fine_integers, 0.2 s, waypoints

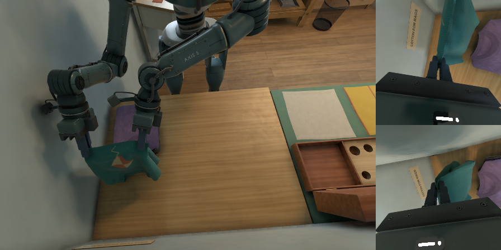R 578 -392 1057, 59 -11 -80, -80 0 -60, 8. L 577 -226 1058, 57 -31 -76, -79 2 -61, 7. Base. Camera 772 -88 1566, -43 1 -90, 11 99 -4
57779,-39155,105657,-18486,19276,-7326,840,57722,-22647,105772,-18126,20556,-9597,717,0,0,0

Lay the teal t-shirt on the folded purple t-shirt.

57127,-39155,105706,-18466,19264,-7350,672,57071,-22647,105771,-18119,20551,-9611,678,3,0,0
